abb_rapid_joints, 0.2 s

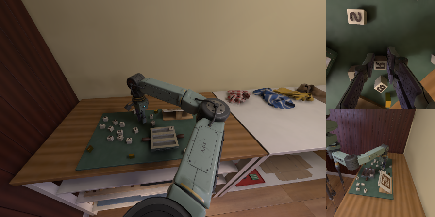R joints 43 100 -84 97 -79 94 -69, 743 62 45, 0 0 -100, 83 56 0, 23. Torso joints 591. Base. Camera 242 -10 513, 78 -9 -62, -11 -99 0
MoveAbsJ [42.6,100.1,-84.1,96.9,-79.2,94.4,-68.6], vmax, fine, tool0;
g_MoveTo 22.8;
Set_torso [591.3];
Set_base [0.0,0.0,0.0];

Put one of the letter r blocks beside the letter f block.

MoveAbsJ [42.7,102.2,-81.9,95.8,-76.9,96.5,-68.6], vmax, fine, tool0;
g_MoveTo 0.2;
Set_base [0.1,0.0,0.0];
